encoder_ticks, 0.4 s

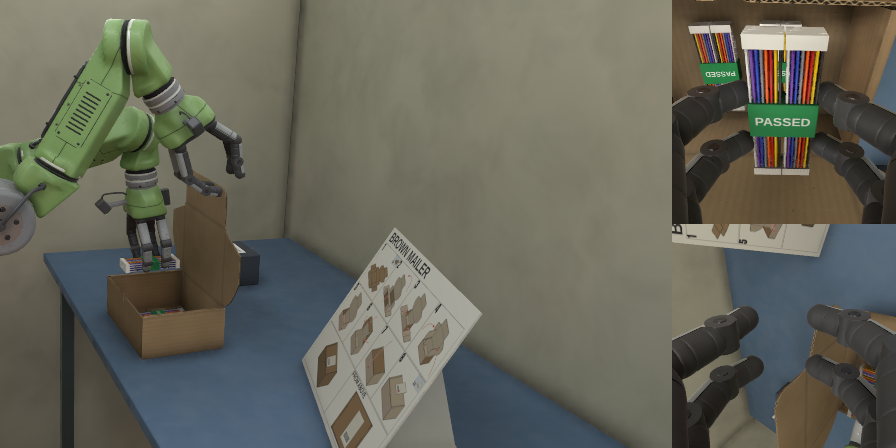R joints 4 -14 77 88 63 -148 -122, 541 -219 352, 62 1 -78, -78 0 -62, 29, tips 18 -23 147, 18 22 147, -18 22 147, -18 -22 147. L joints -22 -16 82 45 44 -130 -21, 506 40 137, 14 1 -99, -2 100 1, 37, tips 19 26 147, 18 -27 146, -18 -27 147, -18 26 147. Torso joints 703. Base. Camera 75 -1371 603, 50 83 -25, 87 -49 9
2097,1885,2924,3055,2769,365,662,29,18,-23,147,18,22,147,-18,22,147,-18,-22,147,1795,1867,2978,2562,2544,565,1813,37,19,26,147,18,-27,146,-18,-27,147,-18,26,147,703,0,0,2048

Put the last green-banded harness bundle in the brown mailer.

2097,1884,2925,3055,2770,365,662,29,18,-23,147,18,23,147,-18,22,146,-18,-22,147,1748,1918,2936,2530,2517,604,1835,23,19,13,142,18,-7,140,-18,-6,139,-18,6,140,703,0,0,2048
